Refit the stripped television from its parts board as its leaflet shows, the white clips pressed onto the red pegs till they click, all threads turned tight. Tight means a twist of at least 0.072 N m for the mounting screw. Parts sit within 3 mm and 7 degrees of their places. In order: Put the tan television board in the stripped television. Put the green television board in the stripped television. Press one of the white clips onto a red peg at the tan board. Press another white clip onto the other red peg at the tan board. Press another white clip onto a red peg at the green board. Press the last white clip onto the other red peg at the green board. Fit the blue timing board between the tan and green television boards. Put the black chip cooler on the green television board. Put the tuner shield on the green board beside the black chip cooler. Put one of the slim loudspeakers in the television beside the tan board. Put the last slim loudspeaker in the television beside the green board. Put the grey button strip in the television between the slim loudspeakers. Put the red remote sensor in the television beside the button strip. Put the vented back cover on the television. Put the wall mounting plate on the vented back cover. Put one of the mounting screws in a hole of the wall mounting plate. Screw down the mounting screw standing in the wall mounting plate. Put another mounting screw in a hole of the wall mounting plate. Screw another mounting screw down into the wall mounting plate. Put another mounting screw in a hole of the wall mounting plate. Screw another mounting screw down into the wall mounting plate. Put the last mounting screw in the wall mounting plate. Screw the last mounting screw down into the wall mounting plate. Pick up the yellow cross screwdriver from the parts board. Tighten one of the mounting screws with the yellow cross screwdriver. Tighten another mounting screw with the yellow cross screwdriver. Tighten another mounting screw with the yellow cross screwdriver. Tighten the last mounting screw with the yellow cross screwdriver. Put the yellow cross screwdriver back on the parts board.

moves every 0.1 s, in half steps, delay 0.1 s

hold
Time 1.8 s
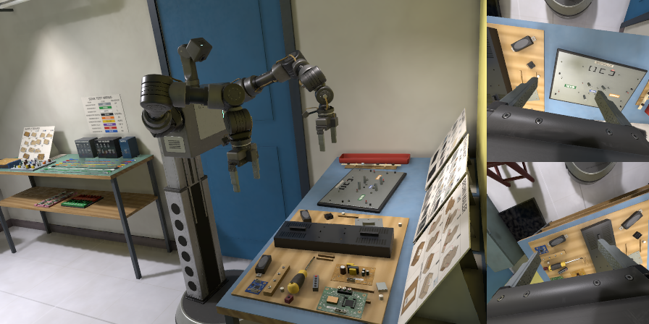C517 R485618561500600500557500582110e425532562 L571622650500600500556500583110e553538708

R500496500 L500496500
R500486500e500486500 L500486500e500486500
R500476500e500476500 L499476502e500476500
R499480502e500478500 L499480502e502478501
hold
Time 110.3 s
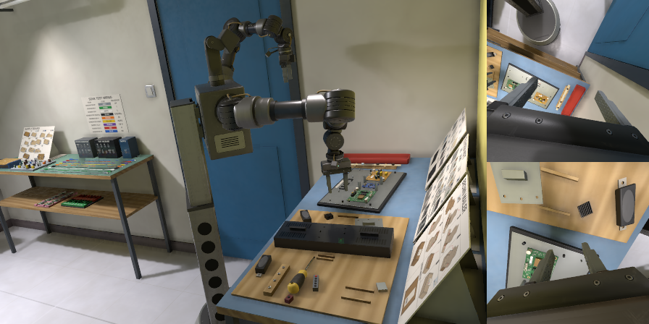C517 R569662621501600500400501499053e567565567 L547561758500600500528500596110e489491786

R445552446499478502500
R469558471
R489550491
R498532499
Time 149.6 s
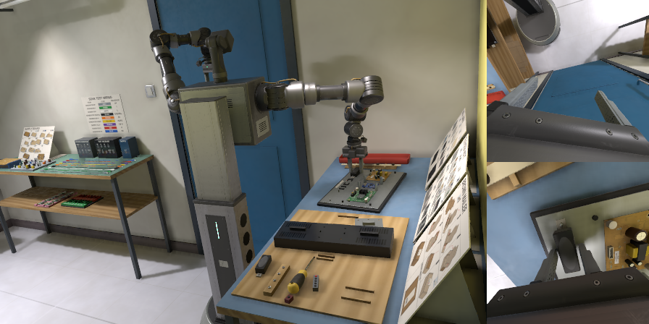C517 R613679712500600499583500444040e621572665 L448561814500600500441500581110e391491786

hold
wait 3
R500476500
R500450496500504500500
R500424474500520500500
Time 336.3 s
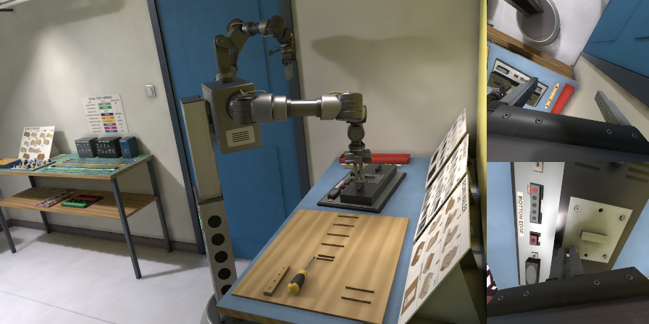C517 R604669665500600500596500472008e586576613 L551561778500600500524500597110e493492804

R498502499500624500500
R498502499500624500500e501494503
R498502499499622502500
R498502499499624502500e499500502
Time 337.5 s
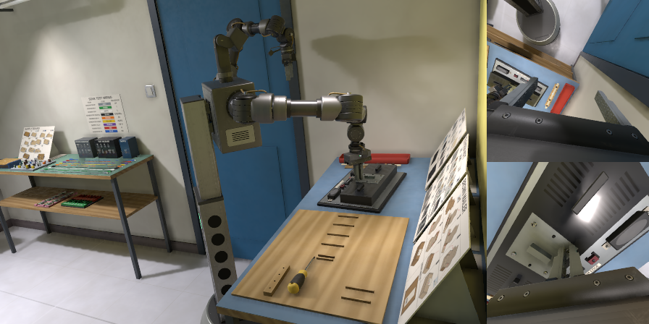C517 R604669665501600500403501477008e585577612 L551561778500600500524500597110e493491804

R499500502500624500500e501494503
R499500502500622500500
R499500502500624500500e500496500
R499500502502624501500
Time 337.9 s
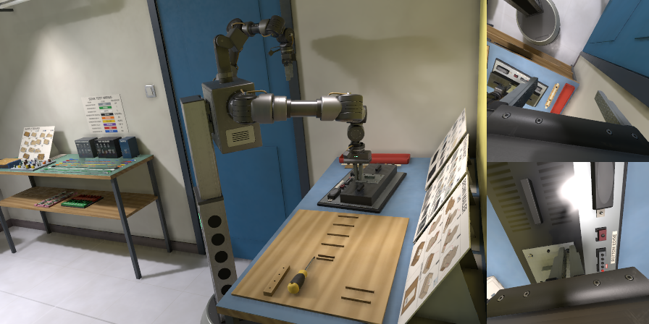C517 R604669665500600499414500551008e585577613 L551561778500600500524500597110e493491804

R500500500500618500500e499508497
R500500500500598500500
R500500500500568500510
R502502501500516500507
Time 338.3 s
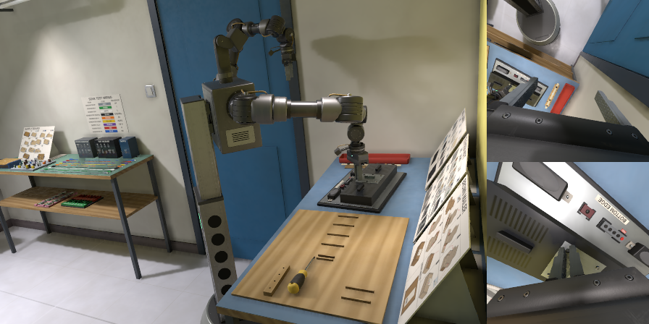C517 R604669665500600500484500599008e585578612 L551561778500600500524500597110e493492804

R500504500500464500500
R500504500501418498500
R500502500500390500500e502480505
R500500500500376500500
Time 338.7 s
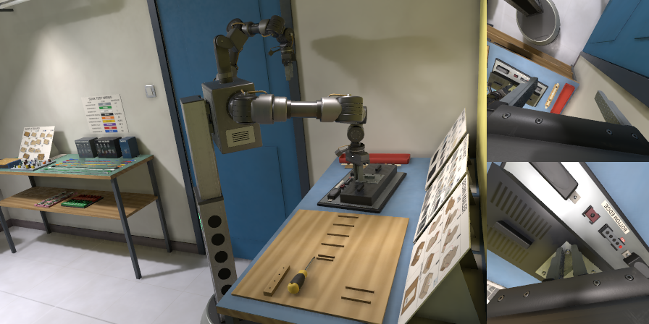C517 R604670665500600500453500588015e585578612 L551561778500600500524500597110e493492804

R502500501500376500500e504472510
R498500499500374500500
R500498500500374500500
R500500500500376500500e501470509
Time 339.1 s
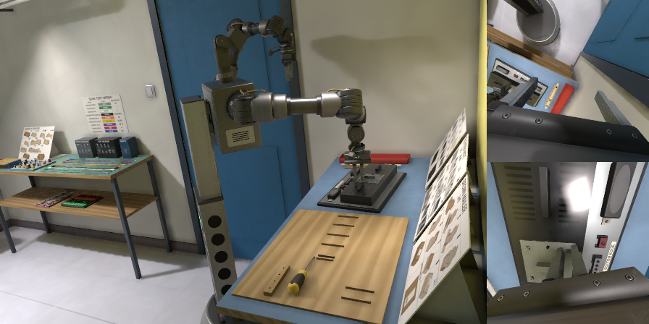C517 R604670665500600500402500519015e586573614 L551561778500600500524500597110e493492804

R500500500500376500500
R500498500500376500500
R500500500500376500500e503474514
R500500500500378500500
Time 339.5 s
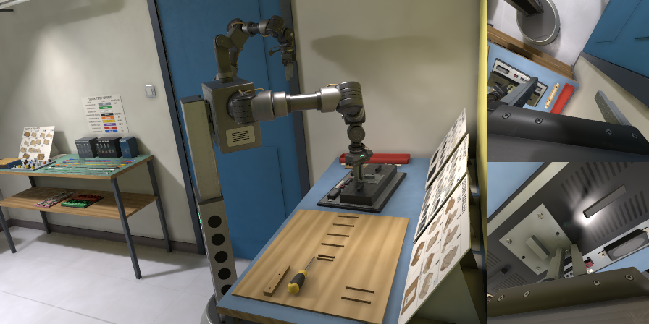C517 R604670665500600500424500435015e586567616 L551561778500600500524500597110e493491804

R498500499500376500500
R500498500500374500500e501484507
R500498500500376500500e501498498
R500500500500376500500
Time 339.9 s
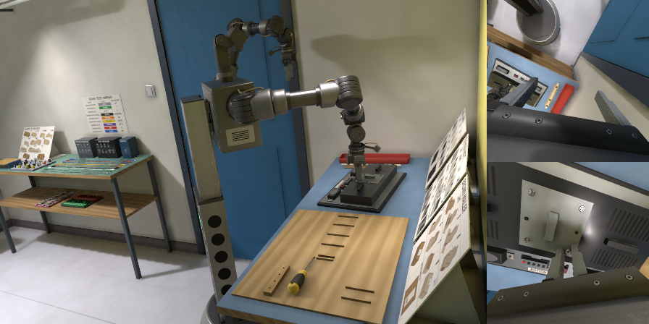C517 R604670665500600500502500400015e587563619 L551561778500600500524500597110e493491804

R498502499500376500500e500502500
R500498500500376500500
R500500500500376500500e502502496
R502498501502376501500e500504496
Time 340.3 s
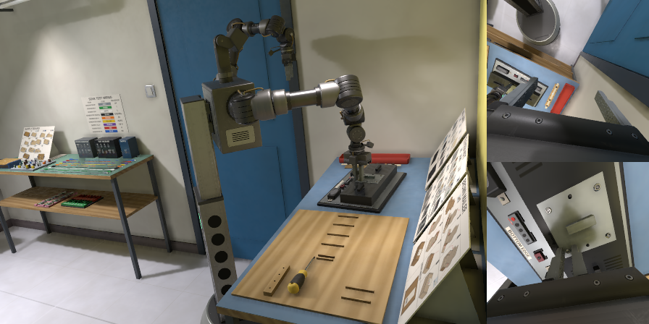C517 R604670665500600500579500438015e587562620 L551561778500600500524500597110e493491804

R500502500500374500500e502502496
R501500498500374500500e500500500
R500498500500374500500e501498498
R498500499500376500500e501506494
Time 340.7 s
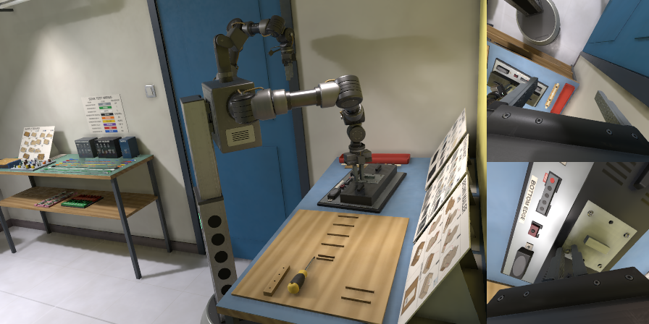C517 R604670665500600500597500523015e587562620 L551561778500600500524500597110e493491804

R500498500500378500485
R498502499500398500500
R500500500500428500500
R500500500500460500500
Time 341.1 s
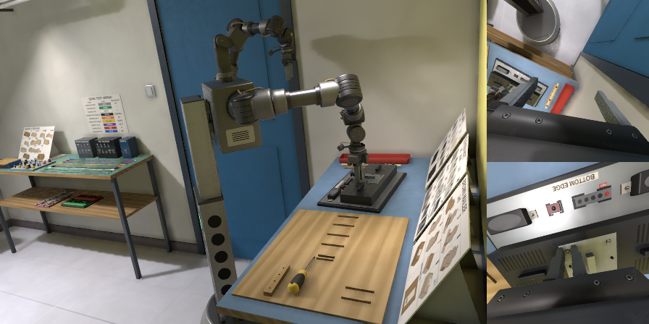C517 R604670665500600500553500585009e587562620 L551561778500600500524500597110e493491804

hold
hold
hold
R500500500500500500500
hold
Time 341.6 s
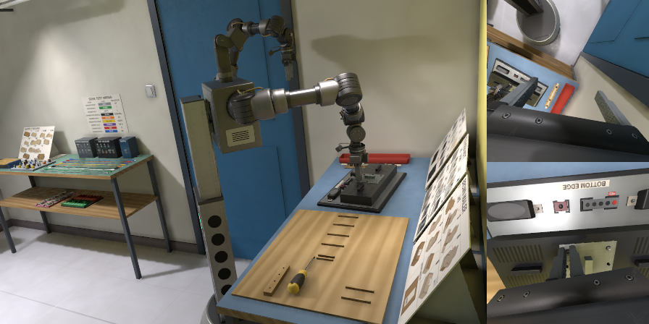C517 R604670665500600500543500590008e587561621 L551561778500600500524500597110e493491804

hold
R500500500500524500500
R500500500500552500500
R500500500500586500500
R500500500500608500500
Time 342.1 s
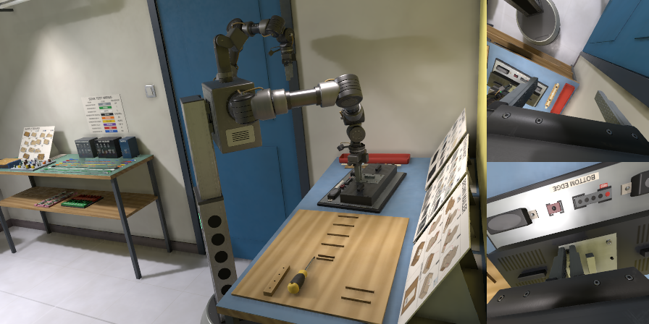C517 R604670665500600500564500577008e587562620 L551561778500600500524500597110e493491804

R500500500500620500500
R500500500500622500500
R500500500500622500500
R500500500500622500500
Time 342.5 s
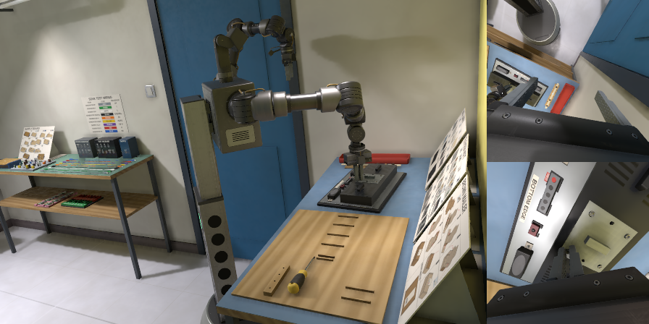C517 R604670665500600500600500504008e587567617 L551561778500600500524500597110e493491804

R500500500500624500500e497518488
R500500500500622500500
R500500500500624500500
R498498499500624500500
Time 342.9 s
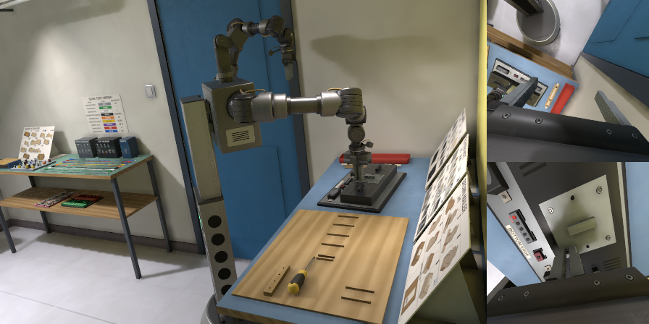C517 R604670665500600500574500433008e586572615 L551561778500600500524500597110e493491804

R498498499500620500500
R498498499500622500500e498516495
R498498499500622500500e500502500
R500498500500622500500e501500503
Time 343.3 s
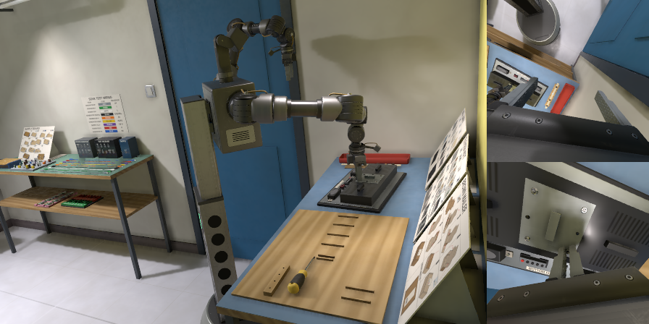C517 R604670665500600500485500401008e585577612 L552561778500600500524500597110e493491804

R499498502500622500500e501496503
R499498502500622500500
R499498502500624500500e500496500
R499498502500622500500
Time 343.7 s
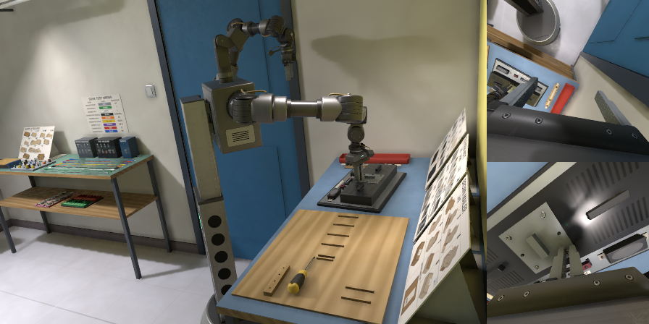C517 R604670665500600500415500448008e585577612 L551561778500600500524500597110e493491804

R499498502500622500500e501492503
R500498500502624501500
R500498500502622501500e501494498
R500498500500624500500
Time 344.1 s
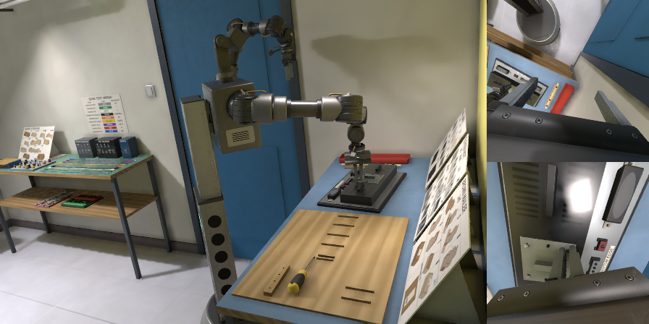C517 R604670665500600500405500532008e585577613 L551561778500600500524500597110e493491804

R500498500500622500500e501494503
R500498500500618500500e500496500
R500498500500596500500
R500498500500568500510
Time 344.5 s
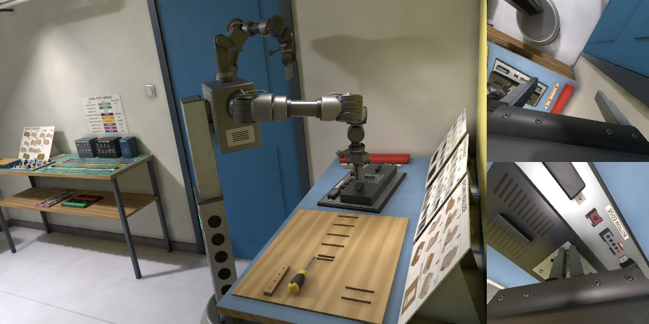C517 R604670665500600500461500592008e585577613 L551561778500600500524500597110e493491804

R500498500500516500507
R500498500500464500500
R500498500500416500500e504476506
R497500501500388500500
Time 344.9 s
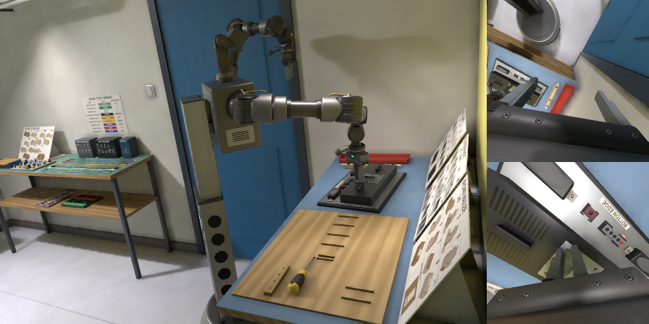C517 R604670665500600500462500592015e585578613 L551561778500600500524500597110e493491804

R500500500500378500500
R500500500500376500500
R500500500500374500500e503472512
R498500499500376500500
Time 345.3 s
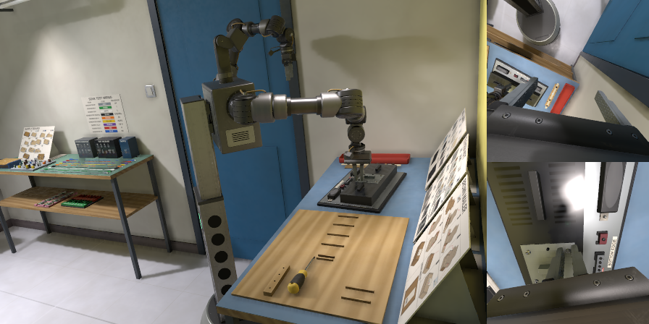C517 R604670665500600500405500530015e586573614 L551561778500600500524500597110e493492804

R500498500500376500500
R500498500500376500500e501472513
R500500500500374500500
R500500500500374500500
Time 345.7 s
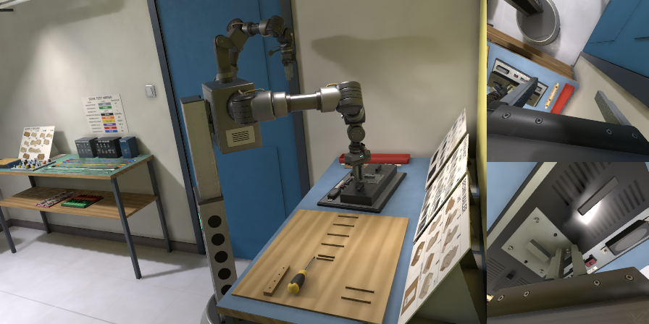C517 R604670665500600500416500445015e587567617 L551561778500600500524500597110e493492804

R498500499500374500500
R500498500500376500500e501484507
R500500500500374500500e501500498
R500500500500376500500
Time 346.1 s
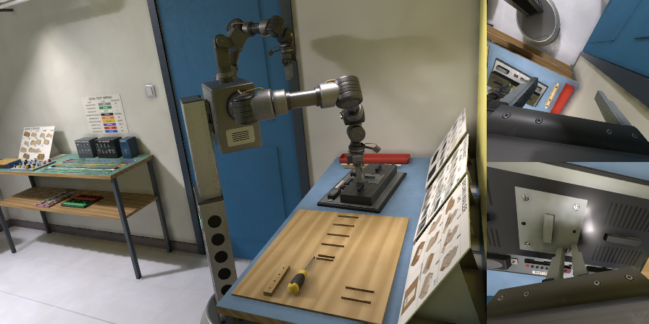C517 R604670665500600500490500400015e587563619 L551561778500600500524500597110e493491804

R498500499500376500500e501500498
R500498500502376501500e500496500
R501502498500376500500e501500498
R500502500500376500500e501504498
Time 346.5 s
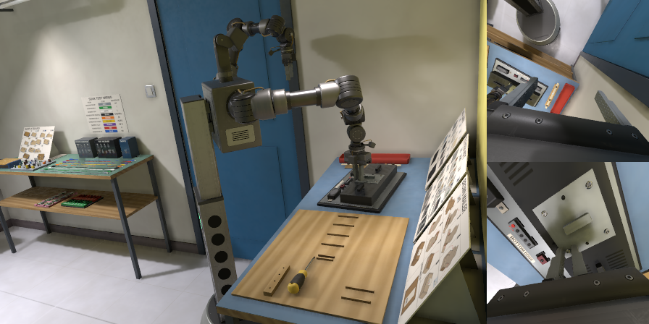C517 R604670665500600500572500430015e587563619 L551561778500600500524500597110e493491805

R500498500500376500500e500498500
R500498500500376500500e501500498
R500500500500376500500e501502498
R500500500500374500500e501500498
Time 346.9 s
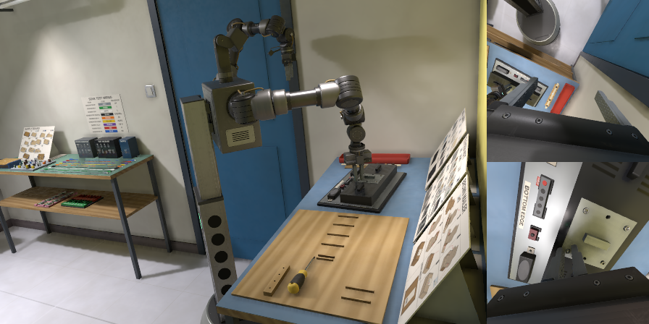C517 R604670665500600500599500511015e587563619 L551561778500600500524500597110e493491804

R498500499500374500500
R500498500500380500485
R500500500500402500500
R500500500500428500500
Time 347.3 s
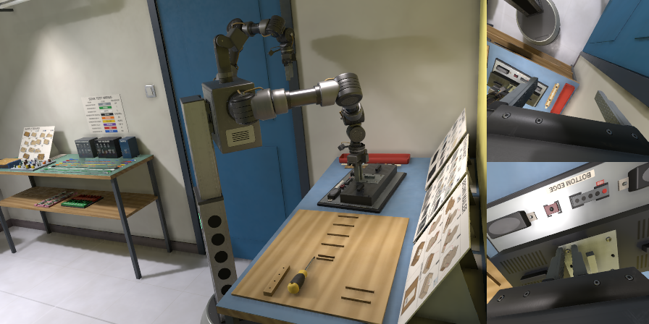C517 R604670665500600500556500583015e587561621 L551561778500600500524500597110e493491804

R500500500500460500500
R500500500500486500500
hold
hold
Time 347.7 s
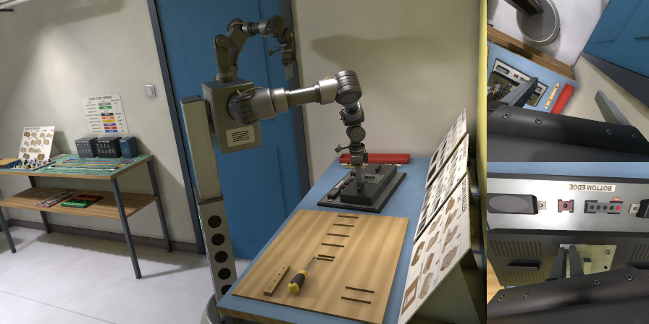C517 R604670665500600500533500594008e587559622 L551561778500600500524500597110e493491804

R500500500500500500500
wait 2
R500500500500524500500
R500500500500554500500
R500500500500586500500
R500498500500608500500
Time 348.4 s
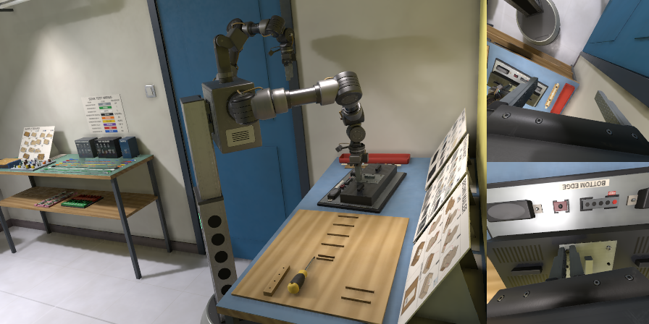C517 R604670665500600500550500587008e587560621 L551561778500600500524500597110e493491804

R500498500500620500500
R500498500500624500500
R500498500501626498500
R500498500501624498500
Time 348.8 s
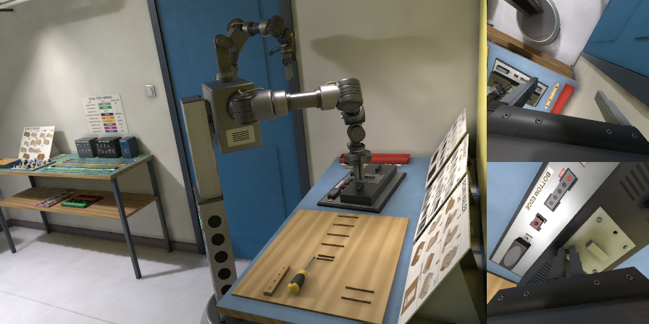C517 R604670665500600499597501523008e587566618 L551561778500600500524500597110e493491804

R500498500500624500500
R500498500500626500500
R500498500500624500500e498520490
R500498500500624500500
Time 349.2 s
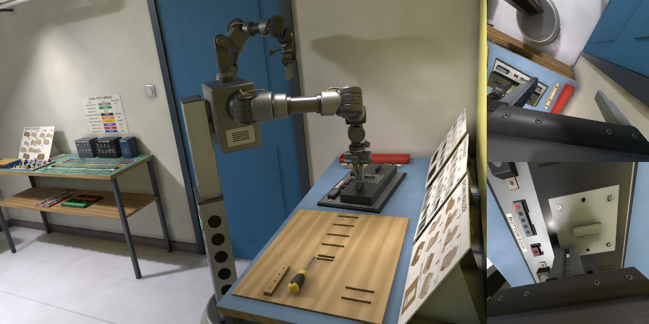C517 R604670665500600500579500439008e586572615 L551561778500600500524500597110e493491804

R500498500500624500500
R500498500500624500500
R500498500500624500500e498514495
R500498500500624500500e500502500
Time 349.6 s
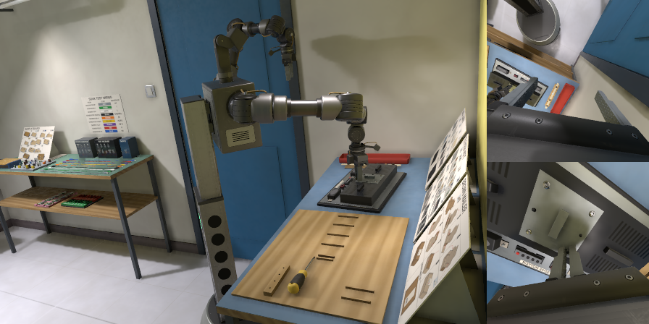C517 R604670665499600500503500400008e585577613 L551561778500600500524500597110e493491804

R500498500500624500500e502492501
R500498500498624499500e500494500
R500498500498624499500e501498503
R500498500500624500500e500498500
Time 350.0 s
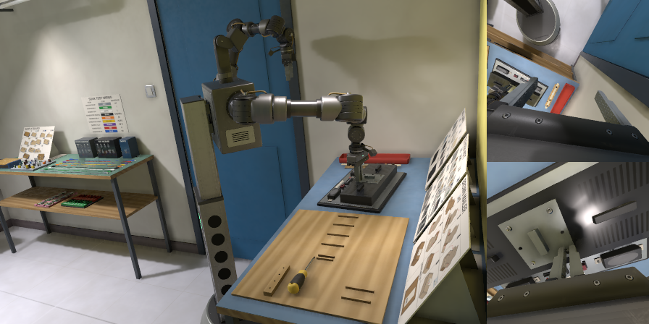C517 R604670665500600500424500435008e585577613 L551561778500600500524500597110e493492804

R500498500500624500500
R500498500500624500500e500500500
R500498500500624500500e500498500
R500498500500626500500e501494503
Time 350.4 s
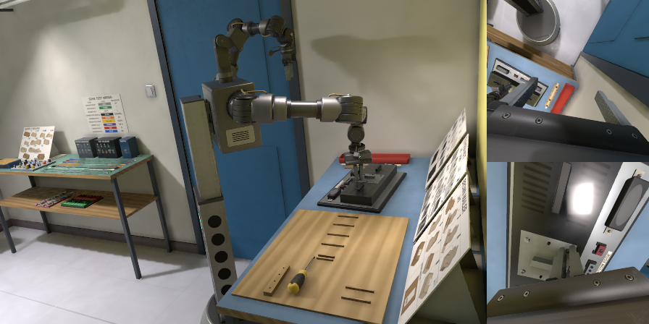C517 R604670665500600500401500517008e585578612 L551561778500600500524500597110e493492804

R500498500500626500500e500500500
R500498500500618500500
R500498500500600500500
R500498500500568500510e499504497
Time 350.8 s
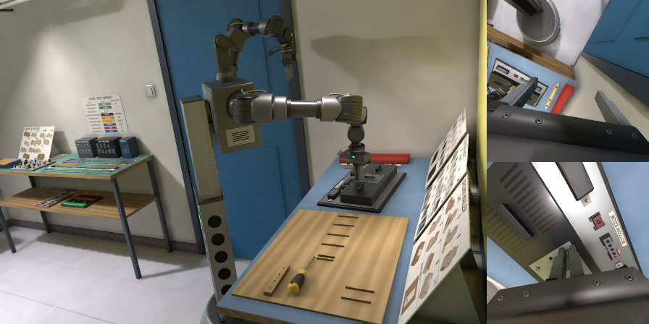C517 R604670665500600500451500587008e585578613 L551561778500600500524500597110e493492804

R500498500500516500507
R500498500500464500500
R500498500500416500500e503476503
R498500499500388500500
